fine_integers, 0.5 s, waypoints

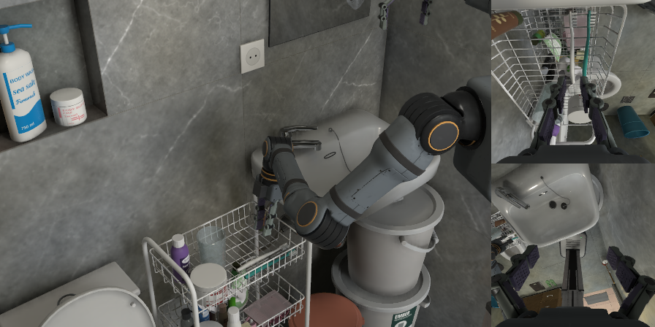R 607 13 1316, 0 0 -100, 0 -100 0, 106. L 405 469 875, -9 21 -97, -92 -40 0, 24. Camera -830 784 1874, 83 -18 -53, -23 -97 -3
60668,1337,131608,31393,-3,-43,10596,40546,46907,87471,-25106,16492,2868,2362

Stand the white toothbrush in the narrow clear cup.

60679,1320,131615,31391,-3,-48,10597,41678,44576,80837,-25810,17235,694,1961
